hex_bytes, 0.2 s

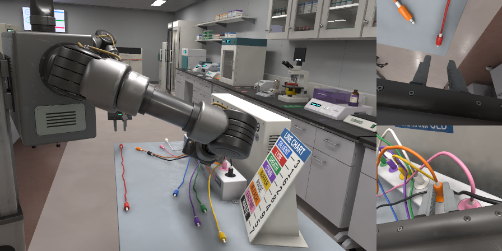R 138 420 1116, 48 45 75, 84 1 -54, 15. L -316 406 1427, -10 90 43, -97 0 -22, 32. Base. Camera 519, 1 25 97, 100 -5 0

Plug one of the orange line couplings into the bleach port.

800800800800800800FF5800800800800800800B4E800800800
